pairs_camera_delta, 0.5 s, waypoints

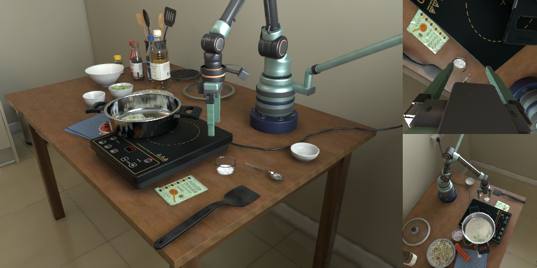R 37 -27 991, 3 89 46, 22 -45 87, 80. Camera 556, -3 -89 -45

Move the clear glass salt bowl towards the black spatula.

position x=+28 y=+69 z=-17 rotation rx=+0.3 ry=+9.3 rz=+4.9
